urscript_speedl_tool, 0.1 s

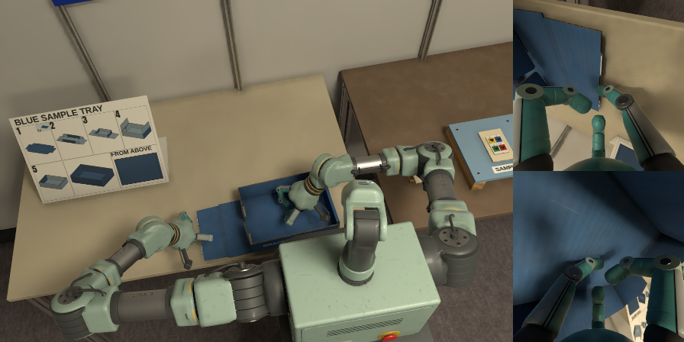R -17 1321 700, -53 84 -11, -82 -54 -18, 10, tips 0 1 146, 16 9 108, -17 9 108. L -285 1314 637, 31 87 39, -60 49 -63, 12, tips 0 4 149, 16 -9 108, -17 -9 108. Base. Camera 1335, -7 84 55, 100 8 0

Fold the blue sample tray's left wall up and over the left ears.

speedl(in_tool([0.000, 0.000, 0.000, 0.00, 0.00, 0.00]), a=5) # right
rq_move(201) # right
set_thumb([0.000, 0.000, 0.000]) # right
set_index([0.000, 0.000, 0.000]) # right
set_middle([0.000, 0.000, 0.000]) # right
speedl(in_tool([0.005, -0.050, -0.062, -0.20, 0.01, 0.00]), a=5) # left
rq_move(234) # left
set_thumb([0.000, 0.000, 0.000]) # left
set_index([0.000, 0.000, 0.000]) # left
set_middle([0.000, 0.000, 0.000]) # left
set_base([0.000, 0.000, 0.00])
